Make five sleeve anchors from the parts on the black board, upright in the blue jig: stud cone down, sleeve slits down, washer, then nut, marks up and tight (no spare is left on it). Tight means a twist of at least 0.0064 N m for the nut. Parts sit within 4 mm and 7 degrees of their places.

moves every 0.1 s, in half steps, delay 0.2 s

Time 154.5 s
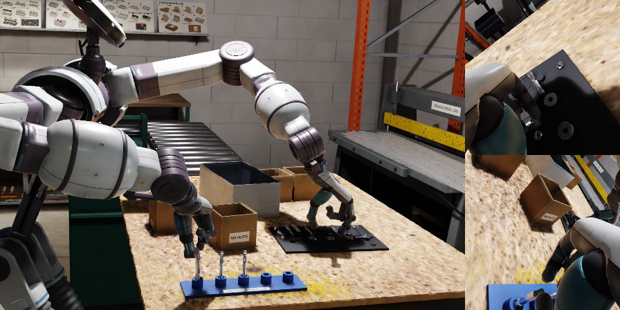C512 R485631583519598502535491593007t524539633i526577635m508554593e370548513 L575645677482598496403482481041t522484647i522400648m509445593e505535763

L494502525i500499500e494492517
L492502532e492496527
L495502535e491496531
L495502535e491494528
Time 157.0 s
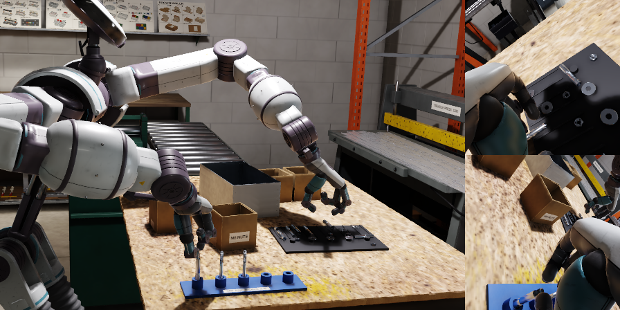C512 R485631583519598502535491593007t524539633i526577635m508554593e370548513 L573637694487599497403487481028t524476634i524409636m509445593e498533781

L513504543503500489500t500496500i500505500e486510532
L505512523503500492500t500495500i500504500e494524525
L501512507t500503499i500502499e498518513
L501504501500500497500t501498498i501507498m500500497
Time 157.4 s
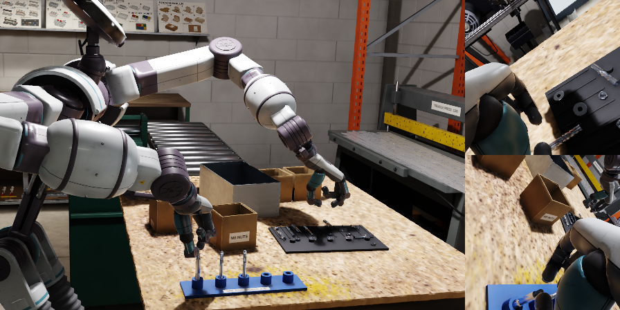C512 R485631584519598502535491593007t524539633i526577635m508554593e370548513 L577638708498600500402498481013t524466633i526419635m509445593e494535791

L501496499t500501500i500501500m500501500
Lt500497501m500500501
Lt500501501i500499501
Lt501495498i501505498m500500498
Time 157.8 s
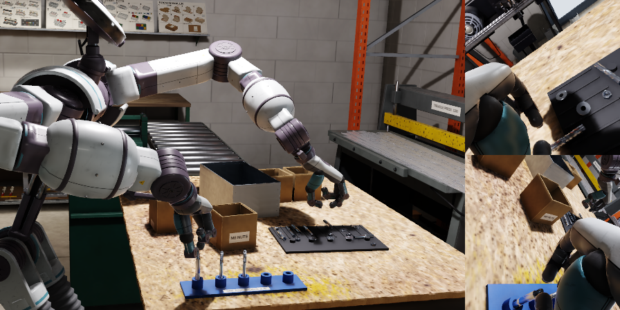C512 R485631583519598502535491593007t524539633i526577635m508554593e370548513 L577639708500600500402500481010t524465633i526423634m509446592e494535792

L501506499500498500500t500498500i500499500m499500500
L503518494500496500500t500497500i500501500m500500499
L505530490500494500500t499500501i499497501m500500501
L507538488500492500500m500500501
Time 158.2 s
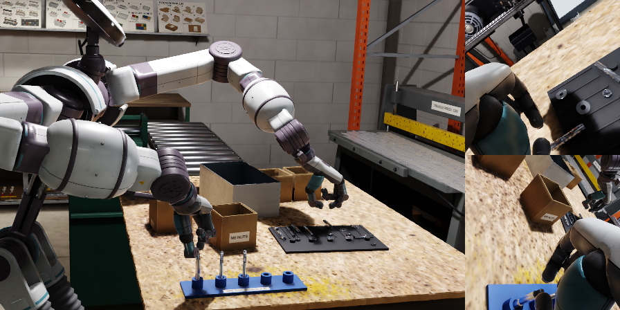C512 R485631583519598502535491593007t524539633i526577635m508554593e370548513 L577640708500600500402500479007t524462633i527423634m508446592e494536791

L506538489500492500500e516520476
L503534494500494500500e513514479
L500526497
L500518500
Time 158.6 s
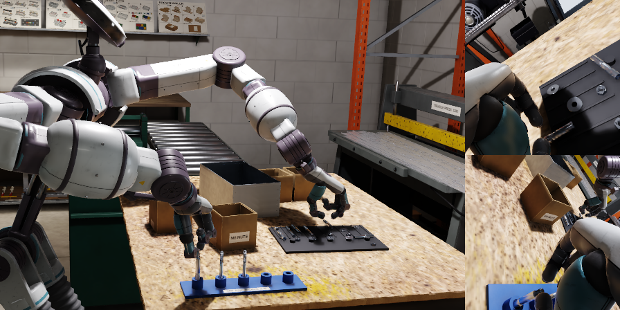C512 R485631583519598502535491593007t524539633i526577635m508554593e370548513 L579648705500600500403500474008t524462633i526422635m508446593e498541786

L500512500
L500508500
hold
L500502500
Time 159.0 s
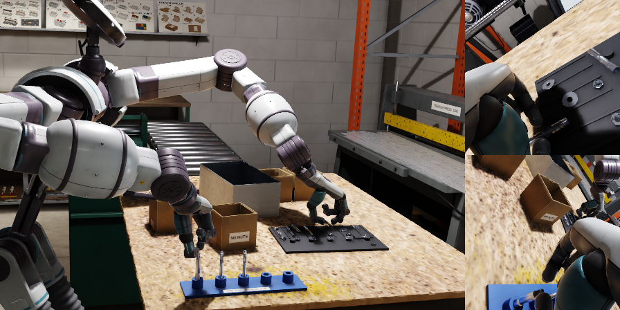C512 R485631583519598502535491593007t524539633i526577635m508554593e370548513 L579651705500600500403500474008t524462633i526422635m508446593e498543786

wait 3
Lt500496500i500503500
Lt500495500i500504500
Li500504500
Lt500497500i500504500
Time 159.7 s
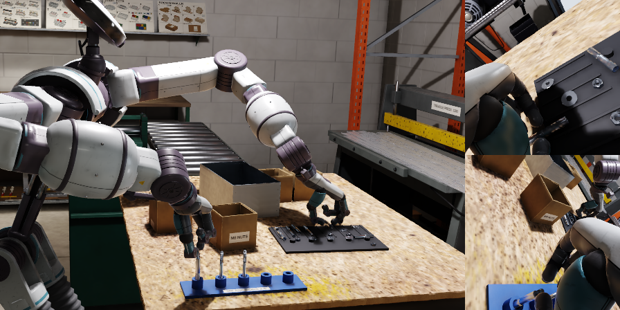C512 R485631583519598502535491593007t524539633i526577635m508554593e370548513 L579651705500600500403500474005t524460633i526424635m508446593e498543786

Lt500497500i500504500
Li500504500
Lt500497500i500504500
Lt500500499i500501499
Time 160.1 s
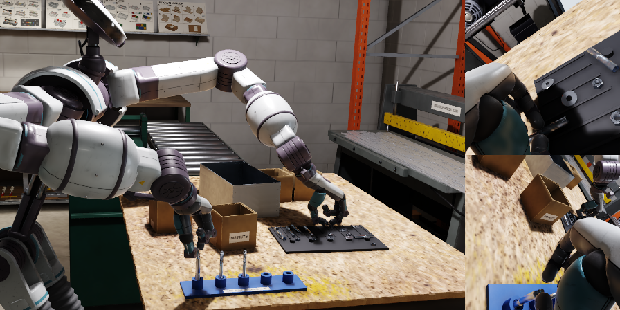C512 R485631583519598502535491593007t524539633i526577635m508554593e370548513 L579651705500600500403500474000t524456633i527428635m508446593e498543786

L500502500t501498498i500502498m500500497
Lm500501496
L500502500t501497499i501503499
Lt501497499m500500496
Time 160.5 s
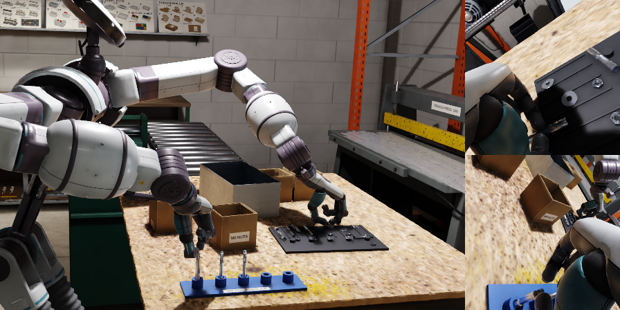C512 R485631583519598502535491593007t524539633i526577635m508554593e370548513 L579651705500600500403500474000t524455633i527429634m508446591e498543786

L500502500m500500496
Li500503499m500500496
Lm500500496
Lm500500496
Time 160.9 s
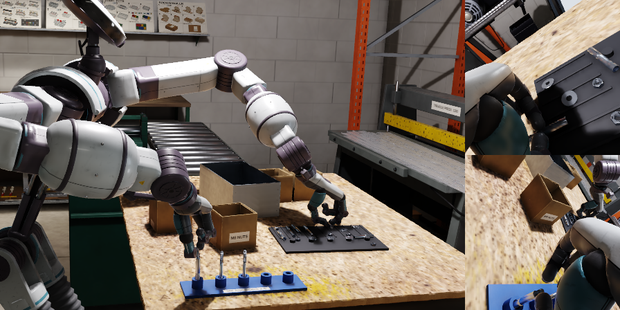C512 R485631583519598502535491593007t524539633i526577635m508554593e370548513 L579651706500600500403500474000t524455632i528430635m508446586e498543786

hold
Lm500499499
hold
hold
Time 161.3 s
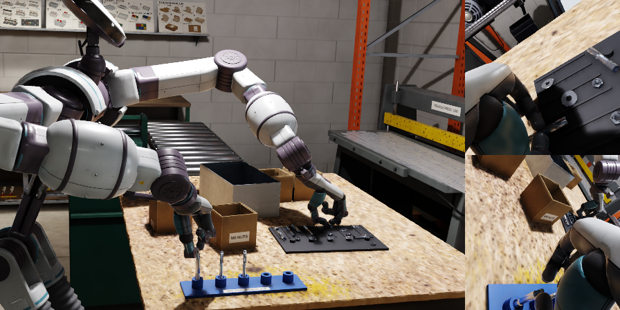C512 R485631583519598502535491593007t524539633i526577635m508554593e370548513 L579651705500600499403500474000t524455632i527430635m508445582e498543786

R503474500 L500498500
R508448506500498497500 L500492500
R525428521505496490500 L500486500
R544422535509496483500 L500478500
R562420546512494478500 L499464499t500497499m500499498
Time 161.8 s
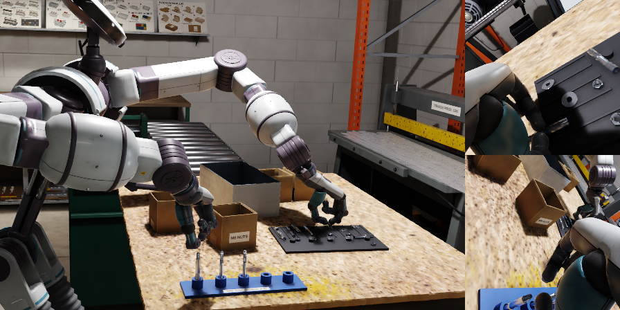C512 R487621585522598504533489594007t524539633i526577635m508554593e370548513 L578650705500600500403500474000t525455632i527430635m508445582e498542786

R572424550512492475500 L497446494500502500500e490466507
R576428555514492474500 L489424480494506500500e484456512
R577430556514492474500 L479410463489512500500e478454521
R575430556515492475500 L471404448484516498500e475458526
